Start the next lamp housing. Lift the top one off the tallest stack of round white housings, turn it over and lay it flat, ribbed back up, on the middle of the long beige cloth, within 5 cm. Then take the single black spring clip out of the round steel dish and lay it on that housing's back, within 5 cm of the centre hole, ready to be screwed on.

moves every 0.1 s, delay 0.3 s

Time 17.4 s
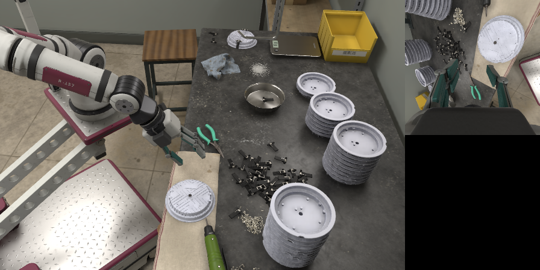C546 R492677402553585503416553489054e377594409

R533505540497486507500e550501494
R531508539497487506500e551502498
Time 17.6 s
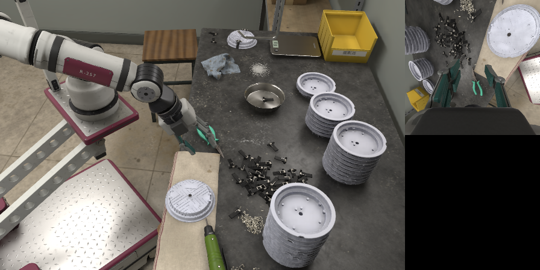C546 R500676409547588506414547480053e386592408

R531510541497487506500e553503501
R529511540497488507500e554505504
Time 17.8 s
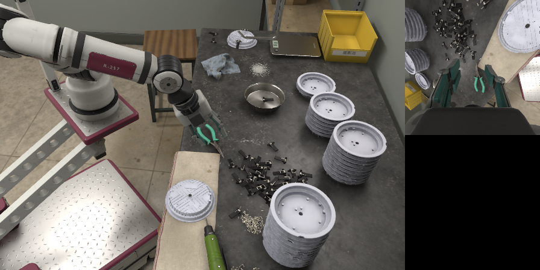C546 R507677418541591509414542471053e397591407

R528513541497488507500e554507506
R527513540497489506500e553509509
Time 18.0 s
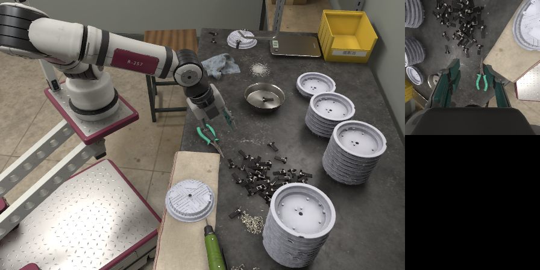C546 R514679427536593511416537461053e408592406

R528513541497489506500e553511512
R528513542496489506500e553513515
